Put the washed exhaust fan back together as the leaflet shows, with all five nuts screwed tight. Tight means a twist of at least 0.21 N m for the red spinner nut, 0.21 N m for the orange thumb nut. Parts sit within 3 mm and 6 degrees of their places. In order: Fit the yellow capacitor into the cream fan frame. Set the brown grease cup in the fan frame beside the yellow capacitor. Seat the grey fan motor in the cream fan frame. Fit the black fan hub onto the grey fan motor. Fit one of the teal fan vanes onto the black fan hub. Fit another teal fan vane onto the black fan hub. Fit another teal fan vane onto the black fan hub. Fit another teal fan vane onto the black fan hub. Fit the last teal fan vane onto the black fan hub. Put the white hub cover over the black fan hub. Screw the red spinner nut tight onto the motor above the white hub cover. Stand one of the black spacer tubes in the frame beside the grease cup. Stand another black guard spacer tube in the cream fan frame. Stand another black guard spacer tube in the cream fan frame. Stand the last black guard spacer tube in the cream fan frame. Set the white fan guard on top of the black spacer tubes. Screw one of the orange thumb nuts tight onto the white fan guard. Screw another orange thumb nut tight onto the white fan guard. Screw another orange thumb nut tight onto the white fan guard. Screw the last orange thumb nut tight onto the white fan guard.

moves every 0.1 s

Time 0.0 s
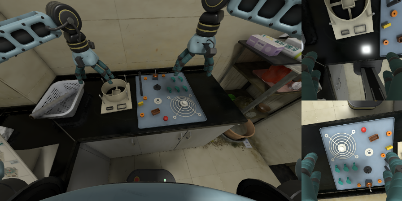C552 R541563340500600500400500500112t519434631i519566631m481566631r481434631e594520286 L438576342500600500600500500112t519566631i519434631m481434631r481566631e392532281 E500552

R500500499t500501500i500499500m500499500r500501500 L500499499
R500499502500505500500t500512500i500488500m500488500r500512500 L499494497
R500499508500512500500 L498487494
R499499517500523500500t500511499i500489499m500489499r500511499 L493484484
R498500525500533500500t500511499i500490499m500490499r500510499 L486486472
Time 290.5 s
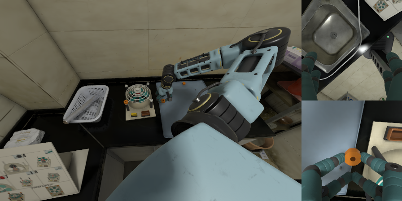C551 R518629359495599514405500468020t518484630i519520631m481506627r481495627e582536327 L401567189500600500566500575112t519566631i519434631m481434631r481566631e430548128 E452551

R481486498500439500500m500488494e501502500
R481487498500439500500r500512494e501507502
R481487498500439500500e499509504
R482488498500439500500e498513506
R481489498500439501500
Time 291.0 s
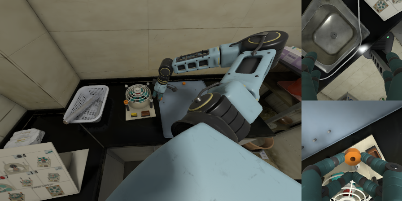C551 R510624358486599504469500405020t518484631i519520631m481506627r481495627e582539328 L401567189500600500566500575112t519566631i519434631m481434631r481566631e430548128 E452551

R481490498500438501500
R481491497500438500500
R481493498501441500500t500515494i500474489m500489494r500511494
R482496498501445500500
R485501498500453501500
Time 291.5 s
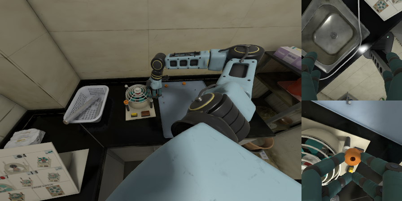C551 R502620357488599492556500417020t518484631i519520631m481506627r481495627e577550333 L401568189500600500566500575112t519566631i519434631m481434631r481566631e430548128 E452551

R488505498500462500500
R492511498500473500500
R496516499501485500500
R499516499
hold
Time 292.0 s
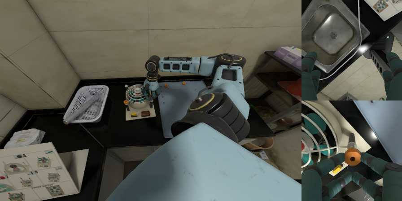C551 R498625357492599487583500444020t518484631i519520631m481506627r481495627e573558336 L401568189500600500566500575112t519566631i519434631m481434631r481566631e430548128 E452551

hold
hold
hold
R500501499
R500503499
R500504499
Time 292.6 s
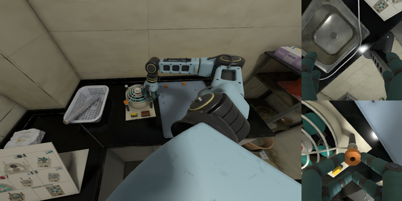C551 R498627357492599488583500444020t518484631i519520631m481506627r481495627e573559336 L401568189500600500566500575112t519566631i519434631m481434631r481566631e430548128 E452551

R501504499
R501503499
R501503499
R500504499
R500504499
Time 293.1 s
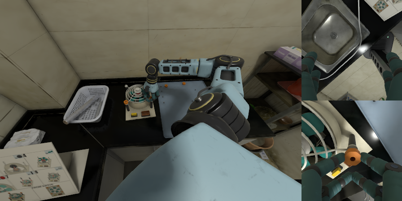C551 R498629357492599488583500444020t518484631i519520631m481506627r481495627e573560336 L401568189500600500566500575112t519566631i519434631m481434631r481566631e430548128 E452551

hold
hold
hold
hold
hold
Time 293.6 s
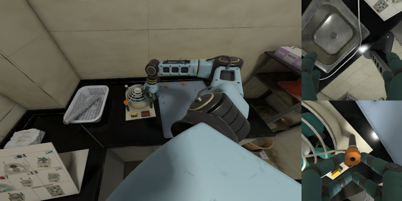C551 R498629356492599488583500444020t518484631i519520631m481506627r481495627e572560336 L401568189500600500566500575112t519566631i519434631m481434631r481566631e430548127 E452551

hold
R501503499
R501506499
hold
hold
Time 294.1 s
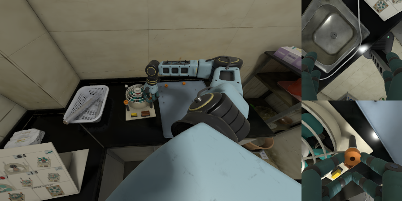C551 R498631357492599488583500444020t518484631i519519631m481506627r481495627e572560336 L401568189500600500566500575112t519566631i519434631m481434631r481566631e430548127 E452551

R500501498
hold
hold
R499501498499511501500
R498501499499524501500
R496501502500542500500
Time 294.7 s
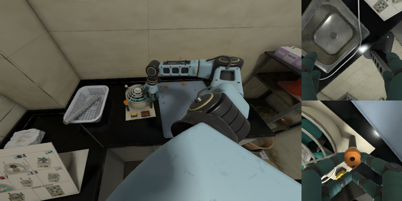C551 R497631357490599489576500435020t518483631i519519631m481506627r481495627e573560336 L401568189500600500566500575112t519566631i519434631m481434631r481566631e430548127 E452551

R495501504500555500500
R495501506500564500500
R497501508500567501500
R499501508500568501500t500517493i500474488m500488493r500512493
R500501509500567501500
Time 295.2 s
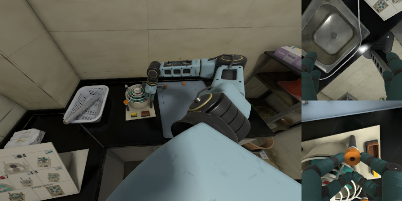C551 R496631361486599501495500400020t518483631i519519631m481506627r481495627e574558336 L401567189500600500566500575112t519566631i519434631m481434631r481566631e430548128 E452551

R502501508500567501500
R504500508500568501500
R506500507500568501500
R507501506500568501500
R508500504501568500500
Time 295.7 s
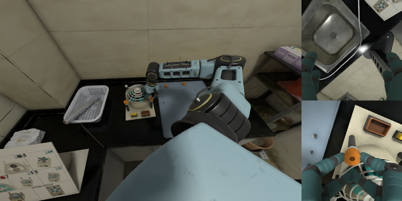C551 R499631364494599513408500461020t518483631i519519631m481506627r481495627e573559336 L401568189500600500566500575112t519566631i519434631m481434631r481566631e430548128 E452551

R509500502501568500500
R509501501501568500500
R509501499500568500500
R509500497500568500500
R508500495500568500500
